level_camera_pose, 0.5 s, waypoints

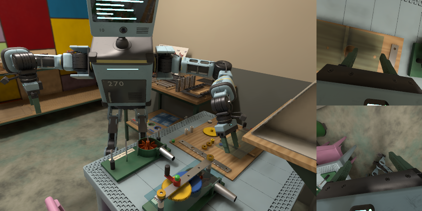R -559 376 823, 0 100 -1, -65 1 76, 110. L 352 530 749, 28 89 -35, -76 -1 -65, 65. Base. Camera 1308, 1 40 92, 100 -2 0
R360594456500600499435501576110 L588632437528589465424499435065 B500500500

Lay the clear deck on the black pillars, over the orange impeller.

R360594456500600500435500576110 L567620441545589497494500400057
